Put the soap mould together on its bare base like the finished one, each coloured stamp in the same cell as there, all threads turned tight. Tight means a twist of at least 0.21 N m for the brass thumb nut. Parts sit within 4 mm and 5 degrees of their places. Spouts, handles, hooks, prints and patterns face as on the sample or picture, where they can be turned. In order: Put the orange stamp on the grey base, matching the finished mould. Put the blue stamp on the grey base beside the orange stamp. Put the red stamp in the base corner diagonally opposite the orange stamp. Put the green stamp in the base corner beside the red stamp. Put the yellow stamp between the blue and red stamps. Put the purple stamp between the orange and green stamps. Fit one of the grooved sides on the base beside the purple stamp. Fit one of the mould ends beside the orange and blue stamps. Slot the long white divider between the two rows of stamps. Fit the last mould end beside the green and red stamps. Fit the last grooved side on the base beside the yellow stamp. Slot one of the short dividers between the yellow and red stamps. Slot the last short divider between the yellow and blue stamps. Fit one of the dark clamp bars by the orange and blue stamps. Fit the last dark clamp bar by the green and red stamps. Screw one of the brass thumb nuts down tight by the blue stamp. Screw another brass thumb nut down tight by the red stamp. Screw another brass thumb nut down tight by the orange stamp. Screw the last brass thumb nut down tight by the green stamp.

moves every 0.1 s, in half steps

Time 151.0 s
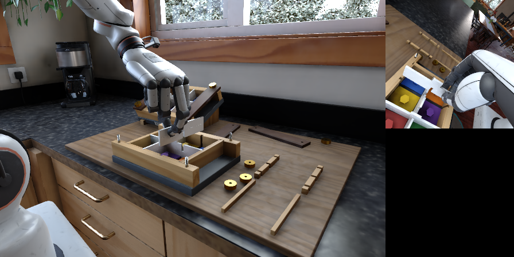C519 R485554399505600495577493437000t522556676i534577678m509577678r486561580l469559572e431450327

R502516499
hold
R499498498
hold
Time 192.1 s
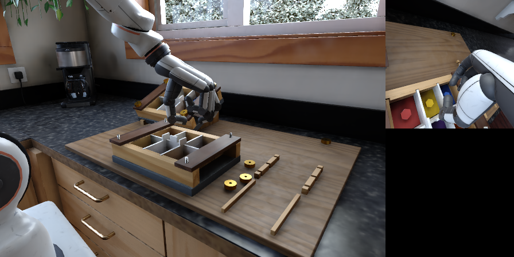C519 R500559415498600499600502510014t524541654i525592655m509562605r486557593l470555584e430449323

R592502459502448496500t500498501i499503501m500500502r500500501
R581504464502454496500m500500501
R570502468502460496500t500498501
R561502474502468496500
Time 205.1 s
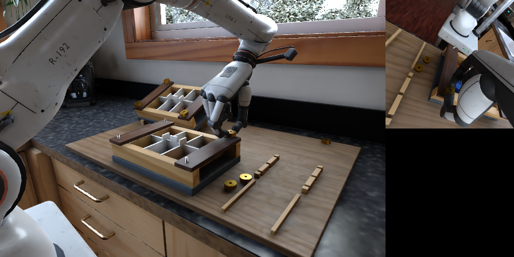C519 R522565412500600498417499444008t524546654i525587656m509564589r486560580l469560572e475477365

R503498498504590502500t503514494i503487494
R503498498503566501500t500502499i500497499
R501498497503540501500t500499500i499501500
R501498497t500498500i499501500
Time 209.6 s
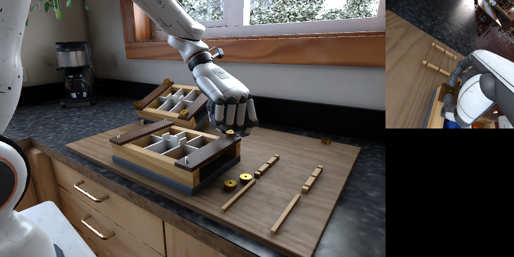C519 R522564410500600500559500420007t523546654i528587656m509561596r486558586l470558577e447457350

R499500503499606503500t505522489m501500496r499501496l500501497
R499502503499606503500m500500496r499501496l500501497
R501502502501608502500
R501502502501604502500t505522489m500501497r500501497l500501498
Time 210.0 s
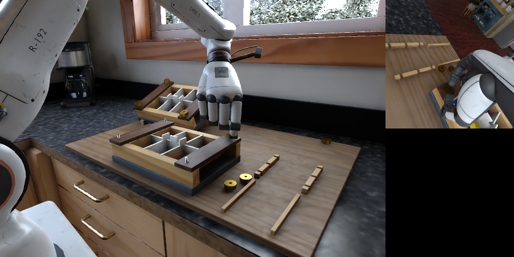C519 R522564411501600500485500401007t523546654i528587656m509561591r486559581l469559574e461468364

R503502501501606502500
R503502501502606503500t505522489m500502498r500502498
R502502499504604502500
R503502498503604501500
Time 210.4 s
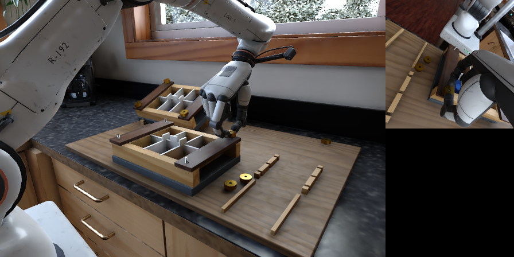C519 R522564412500600499419500441008t524546654i528587656m509564589r486560579l469560573e473477365

R503500498501598502500t505521490r500501499
R502500496504580502500t502510496i500490496
R502500496504556502500t500499500i500499500r500499500
R500500496503534501500i500501500r500499500
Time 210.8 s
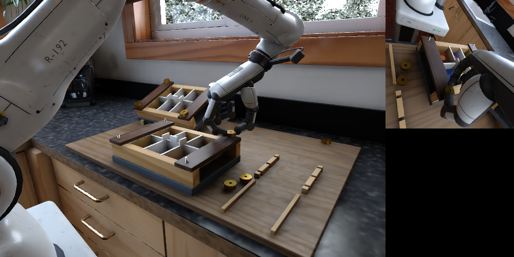C519 R523564412499600498401499490009t523545654i528587657m509564589r486560579l469560572e477475359

Rt501498500i501502500
Rt501498500i500502500
Rt501497500i500503500
hold
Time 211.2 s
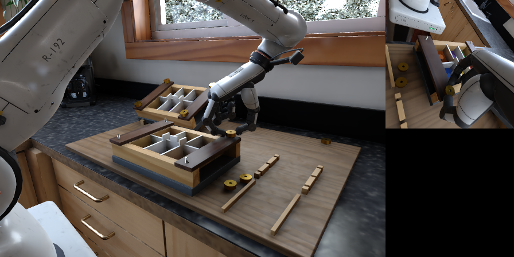C519 R523565412499600499400499493013t524542654i528590657m509564589r486560579l469560572e477474357

R499498498502498499500
R499498498502486499500i498501500m500498507r500500505l500500503
R499498498500468500500i497501500m500497510r500499505l501497507
R497500499500442500500m500499512r500498511l500498505
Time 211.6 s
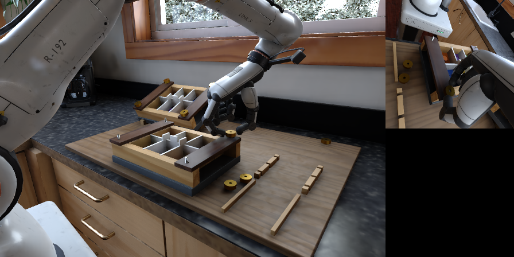C519 R523564412499600500403499476014t524541654i526592657m509561597r486559584l469558577e477475359

R496500498500418500500m500500509l501497507
R496500498497404499500i499500500m500501506r500499506l501499505
R496498498496398498500m500500504r500500503l501498504
R496500498497394499500r500500503l500500502
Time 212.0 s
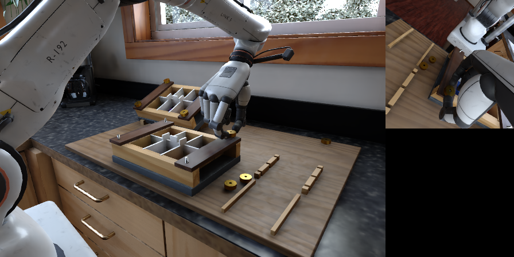C519 R522565411499600501443500418014t524541654i525592657m509561605r486557592l470555583e472476365

R497498495497392499500t501500500l500500502
R500498496496396498500
R500498496498394497500
R500498496499394498500
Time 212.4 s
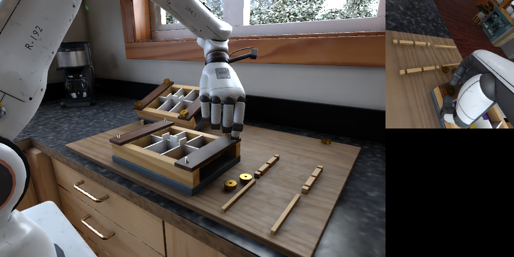C519 R522565411499600500518500402015t525541654i525592657m509561605r486557594l469556585e459467363

R500496496499392498500
R500496496501394497500
R500496496501394497500
R500496496501398497500
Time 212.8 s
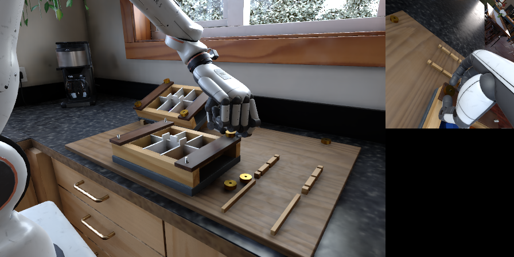C519 R522565410499600499582501443015t525541654i525592657m509561605r486557594l469556585e446456348

R501498497502398499500
R501498497502402499500
R501496497503406498500
R501496497503420498500t500505500i501495500
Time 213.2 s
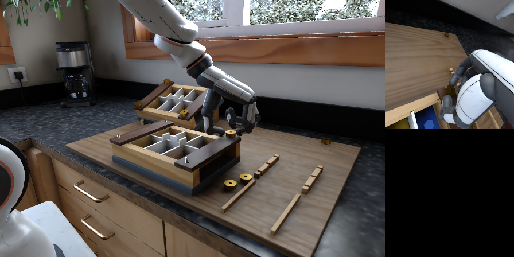C519 R523565410499600498599501511014t525541654i525592657m509561605r486557594l469556585e437450331

R501496497503452498500
R502496499503480498500i501495500
R499498498502500499500t500499500i500500499
R499498498503522501500t501504497i501493496m500500499r500500498l501500499
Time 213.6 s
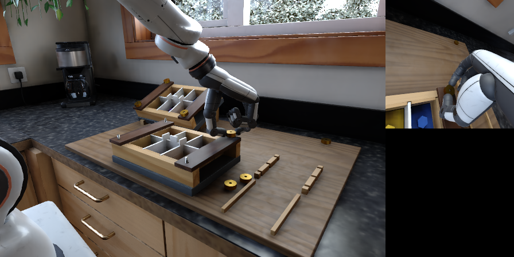C519 R523565410499600499597501523010t525544655i525590657m509561605r486557594l469556585e435450327

R497500499503556501500t501513494i502484492m500500496r500500496l501500496
R497500499500580500500t502521490i504477488m500499495
R497498499497594499500m500500495r500500496l501501496
R497498499497600499500t503521491i505477489m500500495r499500496l501501496
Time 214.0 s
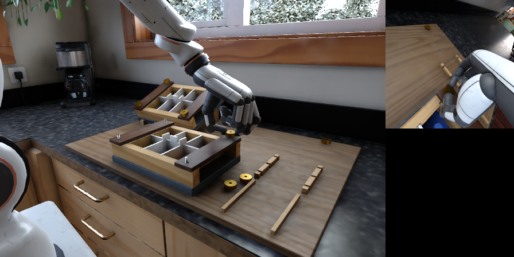C519 R522565410499600500593501464007t524546654i526587656m509561600r486557589l470556580e440452337

R497498499498604501500m500500495r499500496
R497500502500604500500i501478488m500500496r500501496l500501497
R499500506498606501500t505522489m500500496r500501496l500501497
R499502503498606504500m500500496r500501496l500501497
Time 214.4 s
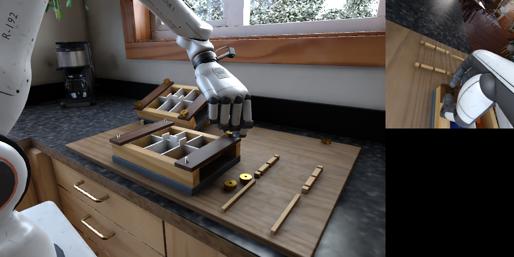C519 R522564410500600500541500409007t524546654i525587657m509561594r486558584l470558576e451460355

R496502500499604503500
R498502501499606503500t503521490i504480488m500501497r500501497l500501497
R498502501499606503500
R499502503501608502500
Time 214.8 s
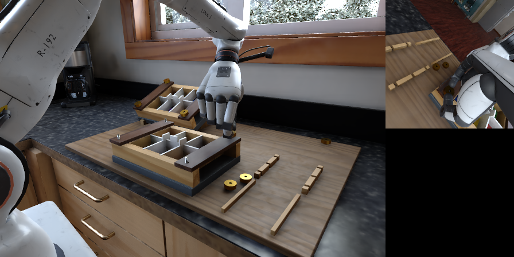C519 R522564411500600500463500407007t525546654i525587657m509562591r486559581l469559573e465472366

R500502500501604502500t503520490m500502498r499502498l500501499
R500502500501602502500
R500502500501600502500t503522489i504479487r499502499
R502502499502598503500t503520491i504480489
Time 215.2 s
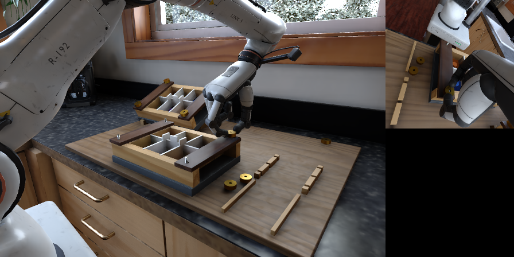C519 R522564412500600499409500459009t525545654i525587657m509564589r486560579l469560572e475477363

R502500499504578502500t502509497i502491496
R500500500503554501500t500500501i500500501r500499500
R500500500503530501500t500499500i500501500
R499500498503512501500t500498500i500502500
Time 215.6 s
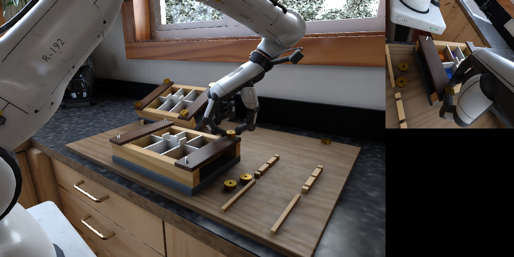C519 R523564412499600499400499493010t525544654i525588658m509564589r486560580l469560572e477474358

Rt500497499i500502499
Rt500496500i499503500
Rt500496500i499503500
R501498497500488500500t500499501i499503500m500499504r500499502l501498503
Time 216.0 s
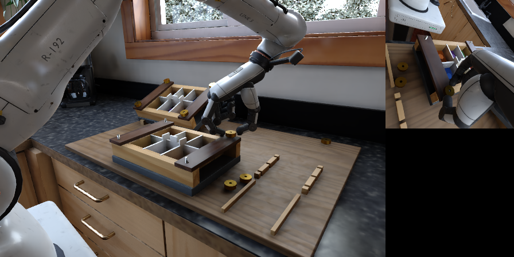C519 R523565412499600500400499492016t525540654i524591657m509564589r486559580l469560572e477474357

R499498498500472500500m500499508r500498508l500498503
R496500498500448500500i500500499m500499508r500500507l501497508
R496500498500422500500m500500509r500499505l501499505
R496500498500404500500m500500508r500500503
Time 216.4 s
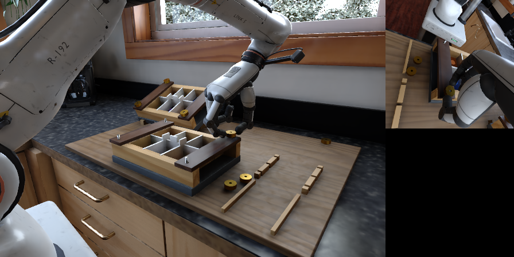C519 R522565412499600501414500449015t525541655i524592656m509563600r486558587l469557579e476476362

R496498498497398499500m500499507r500500503l501498504
R496498498496396498500r500500503l501498504
R496498498496394498500r500500503
R497498495496396498500r500500503l500500502
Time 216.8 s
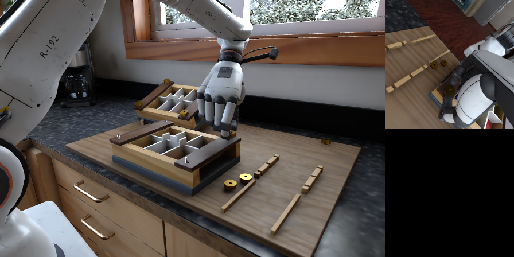C519 R522565411499600501475500403015t525541655i524592656m509562605r486558591l470555583e466473366

R499498494499394498500r500500503l500501502
R500496496499394498500r500499502
R500496496499392498500
R500496496499396498500
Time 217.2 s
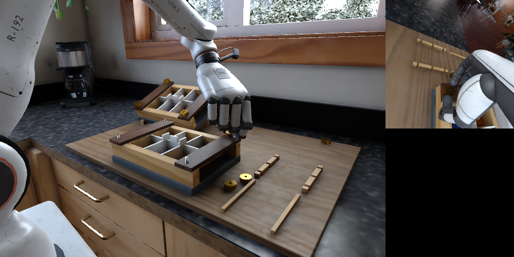C519 R522565411498600500552501414015t525541655i524592656m509562605r486557594l470556585e453461357

R501498494501396497500
R502498496501398497500
R500496496501398497500
R500496496502400499500
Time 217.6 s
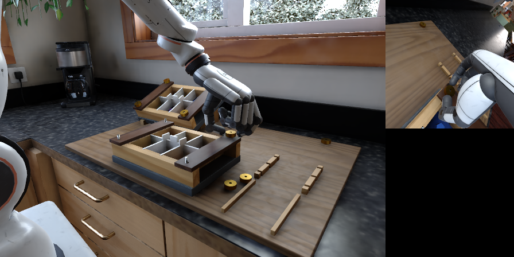C519 R522565410499600498597501474015t525541655i524592656m509562605r486557594l470556585e442453340

R501496497503406498500
R501496497503414498500t499503499i500497500
R501496497503442498500t500505499i501495500
R501496497504474500500t500505500
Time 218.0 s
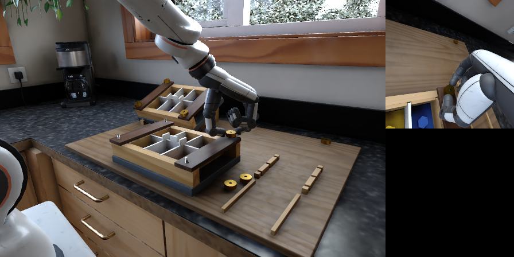C519 R523565410499600499597501526010t524544654i525590657m509562605r486557594l470556585e435450327

R500498500503498501500i500500499
R499498498502518499500t500502499i500495498l500500499
R497500499500550500500t501510495i502487494m500500497r500501497l501500497
R497500499500578500500t502519491i504479490m500500495r500500496l501501496
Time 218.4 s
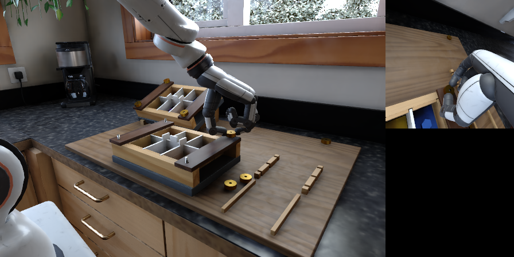C519 R523565410499600500600501503007t524546654i525588656m509562603r486557592l470556583e436450329

R497500499500594500500t502519491i504478489r500500496
R497500499499600498500t503521490i504478489m500500495r500500496l501501496
R498500501497604499500t503522490m500500496r500500496
R498500501498604501500m500500496r500501496l501501497
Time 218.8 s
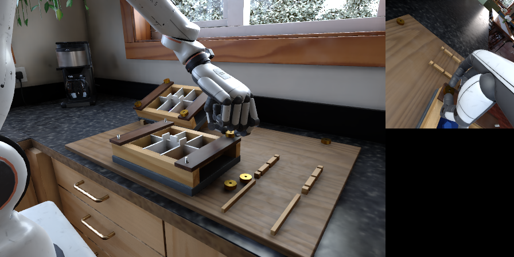C519 R522564410500600500575500434007t523546654i525587657m509562597r486557587l470557578e444455345

R498502501499604503500i505478488m500500496r500501496l500501497
R498502501499606503500t504522489m500500496r500501496l500501497
R498502501498606501500m500500496r499501496l500501497
R502502503499604503500m500501496r499501496l500501497
